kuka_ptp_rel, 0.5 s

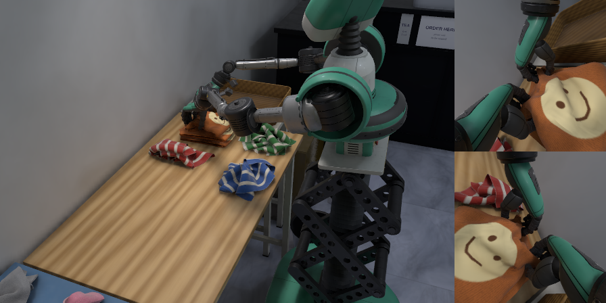R joints 54 45 -52 71 80 -49 -33, 616 -263 61, 7 0 -100, 74 67 5, 8, tips 16 42 119, 20 64 124, 4 67 123, -13 68 122, -27 70 109. L joints 73 -7 -85 45 51 -43 25, 607 -160 62, 7 0 -100, -80 59 -6, 28, tips 16 -31 123, 21 -73 125, 4 -75 125, -13 -71 122, -28 -73 109. Torso joints 279. Base. Camera -93 1294 978, 31 -78 -55, -94 -35 -3

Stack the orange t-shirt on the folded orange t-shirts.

R: GRIP(21.5)
R: SET_thumb({thumb_x -3.0, thumb_y -29.2, thumb_z 11.4})
R: SET_index({index_x 0.8, index_y 14.1, index_z 4.2})
R: SET_middle({middle_x -0.1, middle_y 6.8, middle_z 2.3})
R: SET_ring({ring_x 0.0, ring_y 3.0, ring_z 0.1})
R: SET_little({little_x -0.2, little_y 2.8, little_z 0.1})
L: GRIP(18.7)
L: SET_thumb({thumb_x -1.0, thumb_y 11.1, thumb_z 3.3})
L: SET_index({index_x 0.2, index_y -2.9, index_z 1.0})
L: SET_middle({middle_x 0.0, middle_y -0.2, middle_z 0.2})
L: SET_ring({ring_x 0.1, ring_y -2.3, ring_z 0.0})
L: SET_little({little_x -0.1, little_y -2.4, little_z 0.0})
